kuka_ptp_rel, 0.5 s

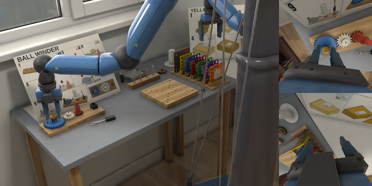R joints -5 22 93 0 -115 5, 550 -177 164, 0 0 -100, 0 -100 0, 94. L joints 68 25 69 0 -94 102, 273 690 63, 0 2 -100, -18 -98 -2, 35. Torso joints 697. Base. Camera -1037 717 776, 85 -26 -45, -33 -94 -7

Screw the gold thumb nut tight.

L: PTP_REL {A1 -0.03, A2 -0.01, A3 0.03, A4 -0.01, A5 -0.05, A6 0.11}
L: GRIP(0.0)
